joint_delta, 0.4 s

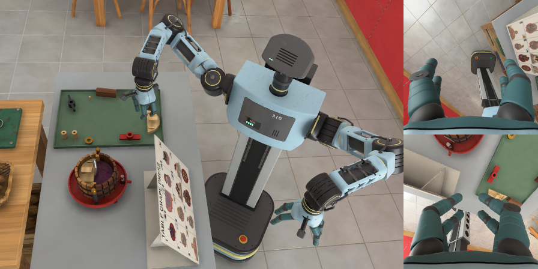R joints 59 119 -39 128 -64 99 -38, 276 -421 322, 0 0 -100, -57 -82 0, 27, tips 19 -22 131, 19 21 131, -19 21 131, -19 -21 130. L joints 141 37 -123 81 127 -98 125, 489 228 413, 0 0 -100, 0 -100 0, 112, tips 19 66 131, 19 -66 131, -19 -66 131, -19 66 131. Torso joints 736. Base. Camera 1094 82 1453, -58 -19 -79, -44 89 11

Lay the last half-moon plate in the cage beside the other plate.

Rt500501500i500500500m500499499r500500500 B495503372
